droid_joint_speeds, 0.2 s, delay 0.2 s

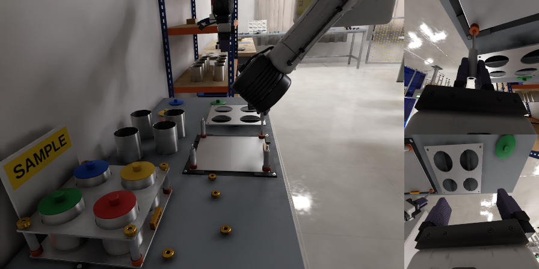R joints -42 119 15 137 82 -54 64, 331 -338 325, 0 0 -100, 0 -100 0, 94. L joints 47 20 -102 118 50 -70 153, 208 -32 125, -21 -27 -94, 78 -62 0, 17. Torso joints 537. Base. Camera 421 908 471, 3 -91 -42, -100 0 -5

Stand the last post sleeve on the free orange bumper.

[0.00, 0.00, 0.00, 0.00, 0.00, 0.00, 0.00, 0.00, 0.00, 0.00, 0.00, 0.00, 0.00, 0.00, 0.00, 0.90, 0.000, 0.000, 0.000, 0.00]
